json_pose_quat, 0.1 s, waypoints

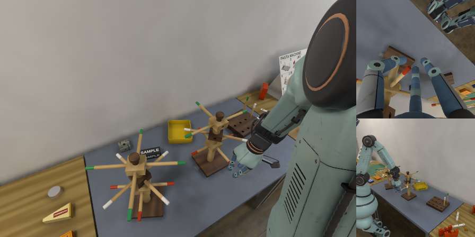R 245 -193 145, 13 13 -98, -13 98 11, 28, tips 0 -30 145, 14 13 156, -15 8 156. Base. Head -29 42. Camera 46 170 730, 65 -35 -67, -48 -88 0
{"arm": {"position": [0.245, -0.193, 0.145], "rotation": [0.070, -0.063, 0.994, 0.060], "gripper": 0.028, "thumb": [0.000, -0.030, 0.145], "index": [0.014, 0.013, 0.156], "middle": [-0.015, 0.008, 0.156]}, "base": [0.000, 0.000, 0.000], "head": [-0.499, 0.738]}

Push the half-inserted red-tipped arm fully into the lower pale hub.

{"arm": {"position": [0.245, -0.192, 0.145], "rotation": [0.071, -0.060, 0.994, 0.059], "thumb": [0.000, -0.029, 0.145], "middle": [-0.014, 0.008, 0.156]}, "base": [0.000, 0.000, 0.001], "head": [-0.496, 0.738]}
